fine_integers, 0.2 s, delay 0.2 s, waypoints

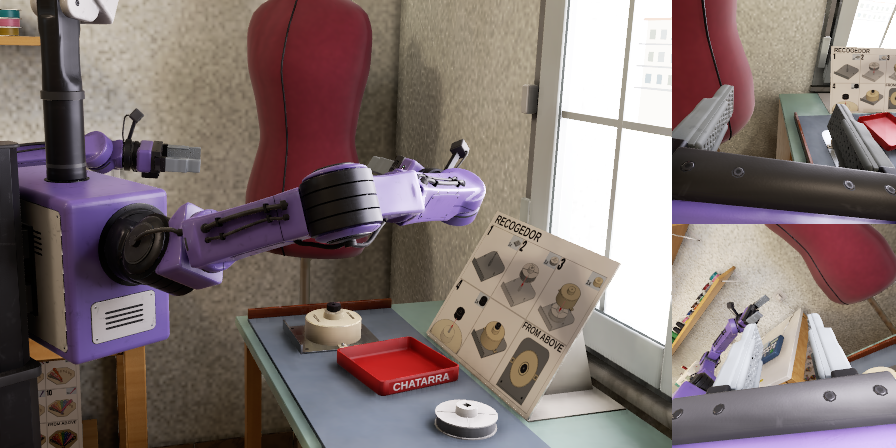R 541 -243 1079, 26 96 4, 80 -20 -56, 46. L 499 281 1044, 81 -59 -7, -59 -80 -12, 94. Base. Camera -565 -1204 1313, 70 68 -22, 70 -71 2
54141,-24251,107860,-15162,-5601,-9746,4610,49941,28086,104410,19329,-7577,18727,9400,0,0,0

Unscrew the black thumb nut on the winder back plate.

60837,-16333,99403,-16195,6788,-5506,4610,49924,28070,104438,19323,-7585,18731,9400,36,0,6
